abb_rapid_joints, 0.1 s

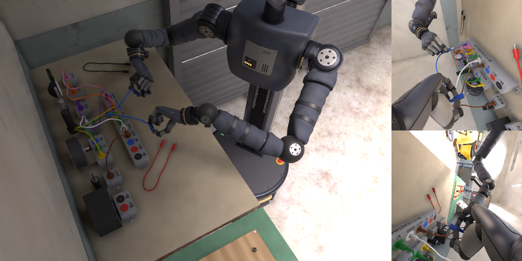R joints -17 45 41 129 95 -71 -97, 430 -356 191, 83 -1 -55, 1 100 0, 2, tips 18 34 106, 19 56 107, 7 45 63, -10 43 56, -22 42 51. L joints 62 7 -67 96 45 -41 -52, 544 -210 201, 79 -40 -46, 42 90 -6, 1, tips 18 -35 106, 19 -56 108, 7 -45 63, -10 -43 56, -22 -42 51. Torso joints 710. Base. Camera 1068 285 1214, -49 -29 -82, -51 86 0
T_ROB_R: MoveAbsJ [-16.5,45.4,40.9,128.6,95.0,-71.5,-97.5], vmax, fine, tool0;
T_ROB_R: g_MoveTo 1.7;
T_ROB_R: Set_thumb [18.5,33.9,106.4];
T_ROB_R: Set_index [19.4,56.1,107.4];
T_ROB_R: Set_middle [6.7,45.1,62.6];
T_ROB_R: Set_ring [-10.0,43.4,55.6];
T_ROB_R: Set_little [-21.7,41.5,51.1];
T_ROB_L: MoveAbsJ [61.8,6.7,-66.9,96.0,44.9,-41.1,-52.2], vmax, fine, tool0;
T_ROB_L: g_MoveTo 0.8;
T_ROB_L: Set_thumb [17.7,-34.8,105.9];
T_ROB_L: Set_index [18.6,-55.9,107.8];
T_ROB_L: Set_middle [6.6,-45.4,62.9];
T_ROB_L: Set_ring [-10.1,-42.7,55.7];
T_ROB_L: Set_little [-22.1,-42.2,50.8];
Set_torso [709.5];
Set_base [0.0,0.0,0.0];

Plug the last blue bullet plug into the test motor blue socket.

T_ROB_R: MoveAbsJ [-18.5,41.2,46.0,121.2,103.0,-76.9,-114.0], vmax, fine, tool0;
T_ROB_R: g_MoveTo 0.3;
T_ROB_R: Set_thumb [19.0,40.2,103.8];
T_ROB_R: Set_index [20.6,47.5,102.0];
T_ROB_R: Set_middle [6.7,45.1,62.5];
T_ROB_R: Set_ring [-10.3,42.8,55.7];
T_ROB_R: Set_little [-21.0,41.0,51.5];
T_ROB_L: MoveAbsJ [66.3,1.6,-72.9,83.2,63.6,-28.1,-70.4], vmax, fine, tool0;
T_ROB_L: g_MoveTo 0.0;
T_ROB_L: Set_thumb [19.9,-50.5,97.1];
T_ROB_L: Set_index [21.6,-41.5,98.1];
T_ROB_L: Set_middle [6.6,-45.4,63.0];
T_ROB_L: Set_ring [-10.6,-42.2,56.2];
T_ROB_L: Set_little [-21.6,-41.9,51.1];
